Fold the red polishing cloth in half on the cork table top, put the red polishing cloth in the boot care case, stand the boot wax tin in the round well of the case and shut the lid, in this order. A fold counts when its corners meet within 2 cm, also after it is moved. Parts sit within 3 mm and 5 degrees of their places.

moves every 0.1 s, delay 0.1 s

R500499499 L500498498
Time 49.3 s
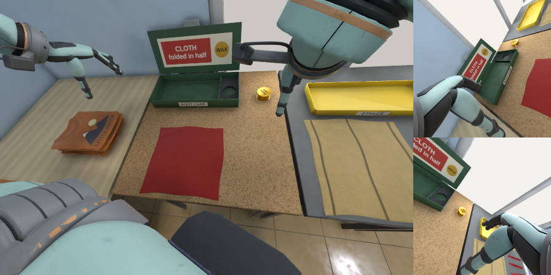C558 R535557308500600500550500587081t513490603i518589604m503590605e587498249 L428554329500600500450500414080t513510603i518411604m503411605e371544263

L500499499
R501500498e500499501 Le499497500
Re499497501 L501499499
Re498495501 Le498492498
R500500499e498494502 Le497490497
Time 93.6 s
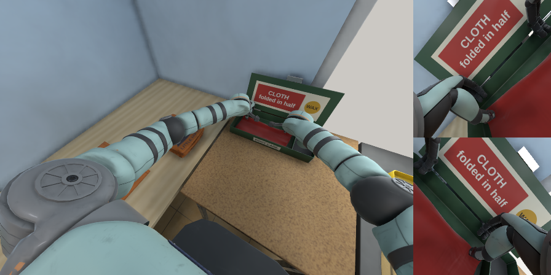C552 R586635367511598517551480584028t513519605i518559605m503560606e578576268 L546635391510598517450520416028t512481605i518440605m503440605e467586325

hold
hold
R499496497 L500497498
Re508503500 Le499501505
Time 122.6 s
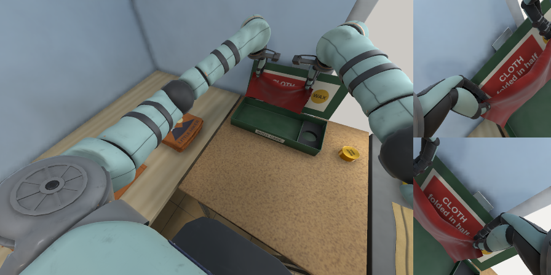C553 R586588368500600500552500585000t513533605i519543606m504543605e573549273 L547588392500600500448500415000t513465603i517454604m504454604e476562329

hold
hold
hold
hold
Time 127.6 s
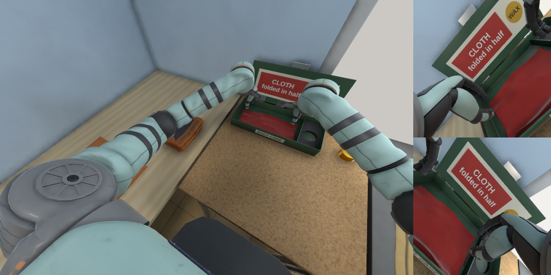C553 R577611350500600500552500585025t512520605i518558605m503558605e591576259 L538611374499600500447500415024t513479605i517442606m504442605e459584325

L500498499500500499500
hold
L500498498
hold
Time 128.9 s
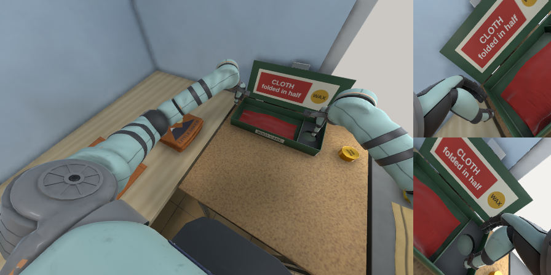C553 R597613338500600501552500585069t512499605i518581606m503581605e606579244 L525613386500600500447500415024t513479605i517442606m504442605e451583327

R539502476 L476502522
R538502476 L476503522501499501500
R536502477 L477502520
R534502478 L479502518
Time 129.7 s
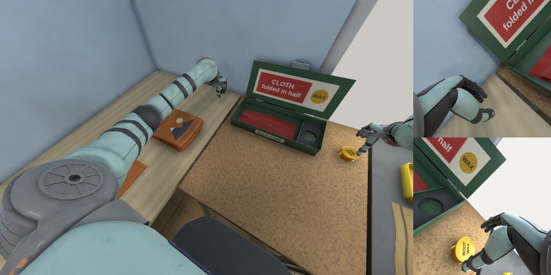C553 R625615322500600500552500585072t512497605i518582606m503581605e617579227 L509616402500600500448500415024t513479605i517442606m504442605e446580328

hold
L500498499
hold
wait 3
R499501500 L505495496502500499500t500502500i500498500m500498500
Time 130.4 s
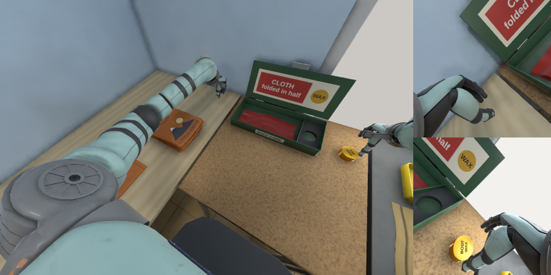C553 R625615322500600500552500585072t512497605i518582606m503581605e617579227 L509616402500600500448500415024t513479605i517442606m504442605e446580328

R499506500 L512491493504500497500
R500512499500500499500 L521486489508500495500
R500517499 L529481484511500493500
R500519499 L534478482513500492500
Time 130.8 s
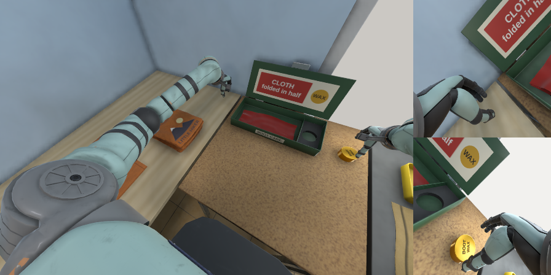C553 R625621322501600500552500585072t512497605i518582606m503582605e616581227 L518611398507599512449514415027t513481605i517440606m504441605e446582327

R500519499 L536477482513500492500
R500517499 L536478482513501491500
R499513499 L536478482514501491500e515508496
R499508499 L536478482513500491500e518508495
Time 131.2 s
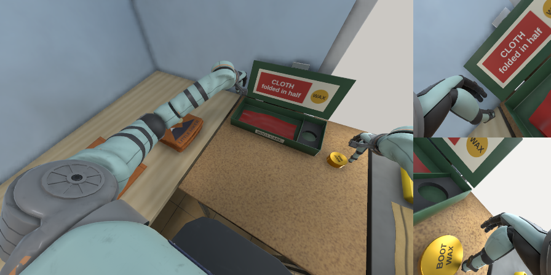C553 R625629322500600500552500585072t512497605i518582606m503582605e614584227 L535601391519593532451537421028t513481605i517440606m504440605e451586325

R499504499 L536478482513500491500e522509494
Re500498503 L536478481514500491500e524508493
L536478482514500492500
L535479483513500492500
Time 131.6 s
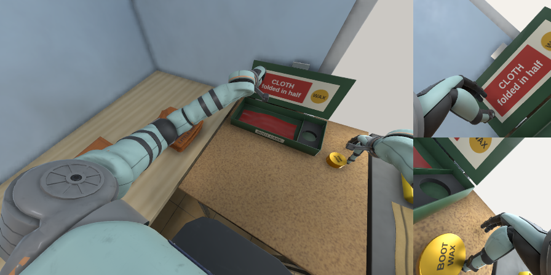C553 R625630322501600500552500585072t512497605i518582606m503582605e614584227 L552591384530581550458558431028t513481605i517440606m504440605e461590321

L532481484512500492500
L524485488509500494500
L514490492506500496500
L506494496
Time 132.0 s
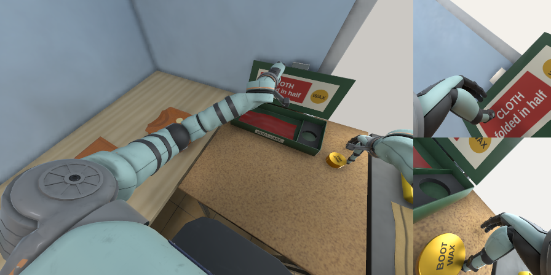C553 R625631322500600500552500585072t512497605i518582606m503582605e614584227 L563585379537571560464571440028t513481605i517440606m504440605e469592318

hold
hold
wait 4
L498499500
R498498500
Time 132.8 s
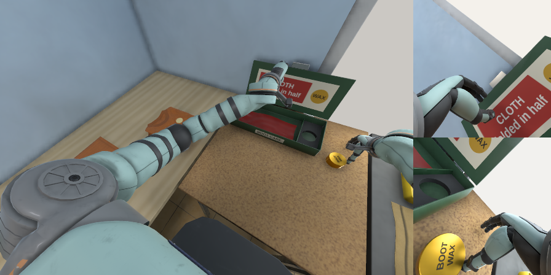C553 R625630322500600500552500585072t512497605i518582606m503582605e614584227 L564585379538570561464571440028t513481605i517440606m504440605e470592318

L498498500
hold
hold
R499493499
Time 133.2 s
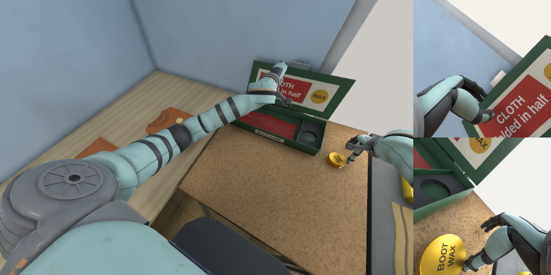C553 R624630322500600500552500585072t512497605i518582606m503582605e614584227 L563585380537570561464571440028t513481605i517440606m504440605e470592318

R499488499
R498484499
R496482497
R488486494
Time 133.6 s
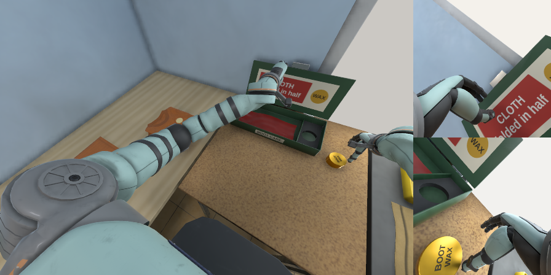C553 R624626322500600500552500585072t512497605i518582606m503582605e615582227 L563585380537570561464571440028t513481605i517440606m504440605e470592318

R481493491
R476497489
R475498488
R479499490
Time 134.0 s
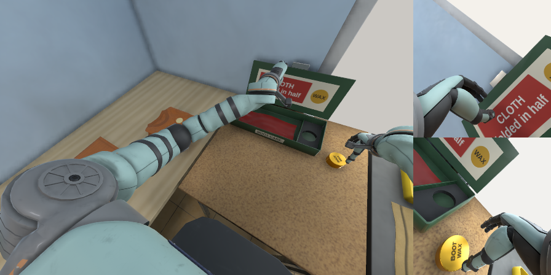C553 R616623318501600501552499585072t512497605i518582606m503582605e616584223 L563585380537570561464571440028t513481605i517440606m504440605e470592318

R485499493499501501500
R492499496
hold
hold
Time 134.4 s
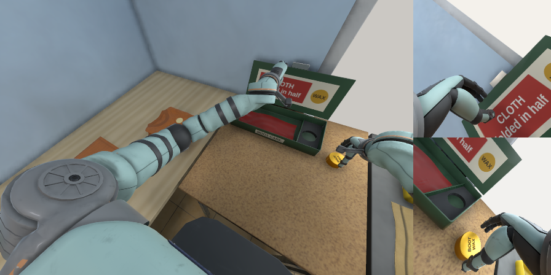C553 R610624315500600500553500585072t512497605i518582606m503582605e615585223 L563585380537570561464571440028t513481605i517440606m504440605e470592318

hold
hold
R499500500
R499503500
R499507499501499500500
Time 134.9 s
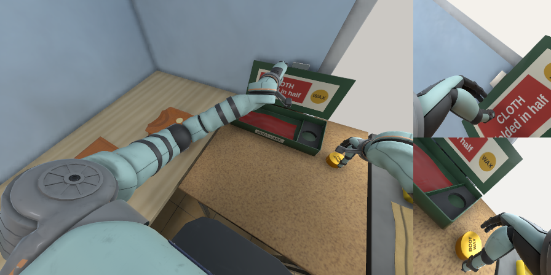C553 R611625316500600500553500585072t512497605i518582606m503582605e615586223 L563585380537570561464571440028t513481605i517440606m504440605e470592318

R499510499
R499510499
R499508500
R499505500
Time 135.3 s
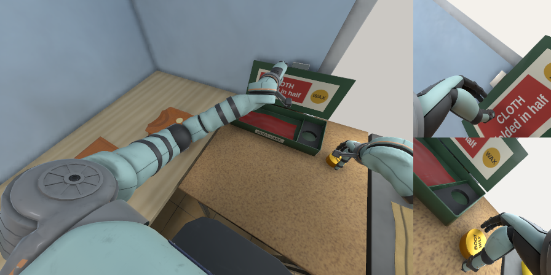C553 R610629316500600500552500585072t512497605i518582606m503582605e614588222 L563585380537570561464571440028t513481605i517440606m504440605e470592318

R499502499
hold
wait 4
Rt500504500i500496500m500495500
Rt500509500i500491500m500489500
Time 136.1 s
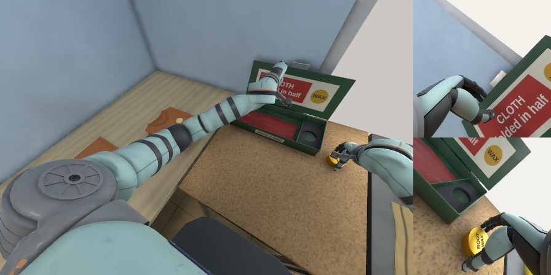C553 R610630316500600500552500585071t512497605i518581606m503581605e614588222 L563585380537570561464571440028t513481605i517440606m504440605e470592318

Rt500510500i500490500m500488500
Rt500509500i500491500m500495500
Rt500502500i500498500m500496500
Rt500497500i500502500m500499500
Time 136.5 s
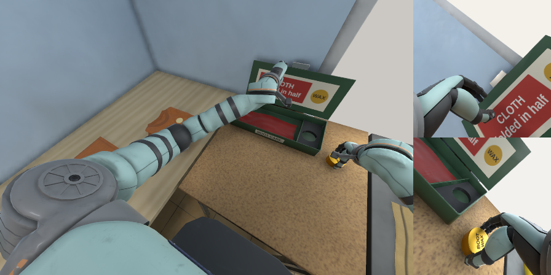C553 R610630316500600500552500585052t512507605i518571606m503571605e614588222 L563585380537570561464571440028t513481605i517440606m504440605e470592318

Rt500503500i500499500m500498500
Rt501511499i500494499m500496499
Rt501517499i500490499m500494499
hold
Rt500516498i500489499m501491499
hold
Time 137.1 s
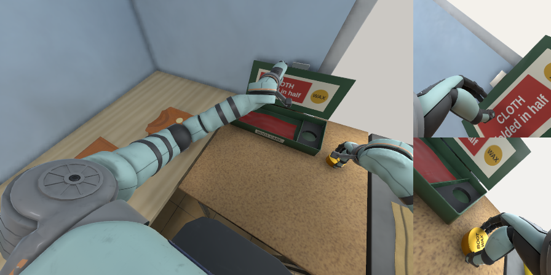C553 R610630316500600500552500585049t513508605i518570605m503570605e614588222 L563585380537570561464571440028t513481605i517440606m504440605e470592318

hold
hold
R499496500
R499492500
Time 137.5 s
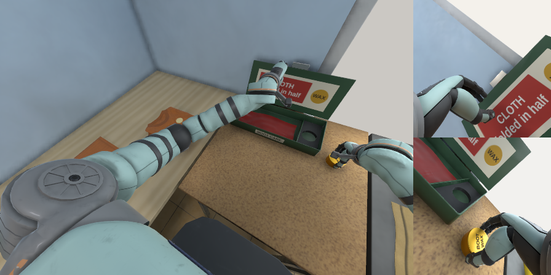C553 R610630316500600500552500585049t512507605i518569605m504569605e614588222 L563585380537570561464571440028t513481605i517440606m504440605e470592318

R500486502500500499500
R500482505
R499479508
R499478510
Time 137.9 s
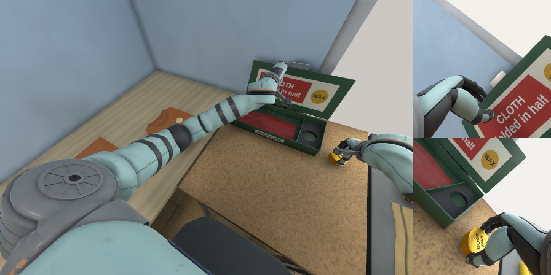C553 R611625318500600500552499585049t512507605i518569605m504569605e614585225 L563585380537570561464571440028t513481605i517440606m504440605e470592318

R500478510
R500479509t502517498i499491499m500493498
R500484507
R499489504
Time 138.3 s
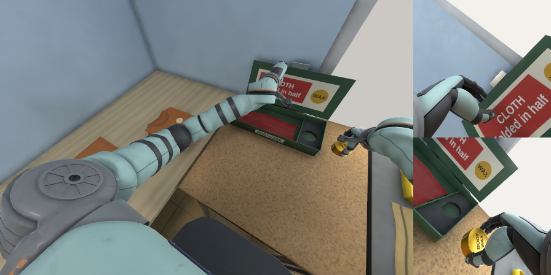C553 R611616322501600500552499585049t513508605i518569605m504569605e614582229 L563585380537570561464571440028t513481605i517440606m504440605e470592318

R499494502
R499497500
hold
hold
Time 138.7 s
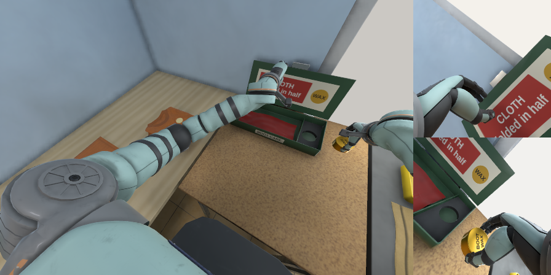C553 R611615323501600500552499585049t514508605i518569605m503569605e614581230 L563585380537570561464571440028t513481605i517440606m504440605e470592318

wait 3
R497498502
R495498506
R492498512
R488498517t499517498m500493499
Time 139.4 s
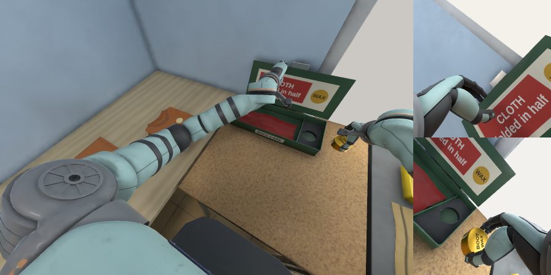C553 R610615325501600500552500585049t514508605i518569605m503569605e613581233 L563585380537570561464571440028t513481605i517440606m504440605e470592318

R486498520
R486498520
R486498520500500500500
R486498520
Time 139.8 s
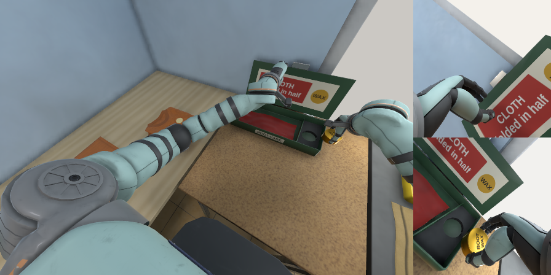C553 R604615334500600500552500585049t512508605i518569605m503569605e607580242 L563585380537570561464571440028t513481605i517440606m504440605e470592318

R487498519
R488498518
R491498513
R494498507
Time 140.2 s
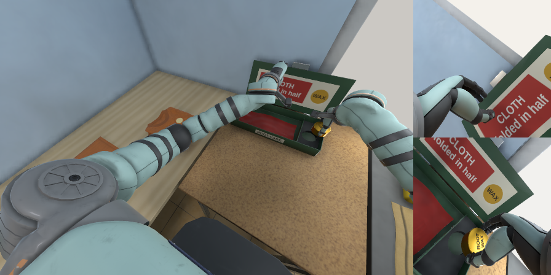C553 R599615343500600500552500585049t512508605i518569605m503569605e601579250 L563585380537570561464571440028t513481605i517440606m504440605e470592318

R497497503
hold
hold
hold
hold
